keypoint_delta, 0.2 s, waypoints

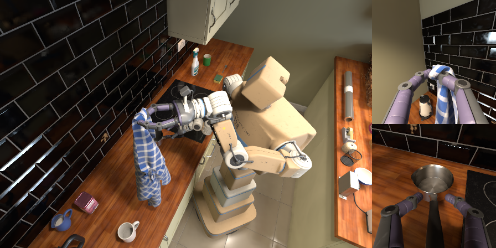R -95 1140 870, -84 53 9, 10 0 99, 43, tips 0 -30 146, 0 29 147. L -110 439 381, -96 -2 -29, -29 1 96, 0, tips 0 6 147, 0 -9 148. Camera 2165, 2 77 64, 100 -3 0

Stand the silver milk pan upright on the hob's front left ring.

R501516501499501496500501505t500500500i500500500 L501500501498499504500499495t500471482i500542472
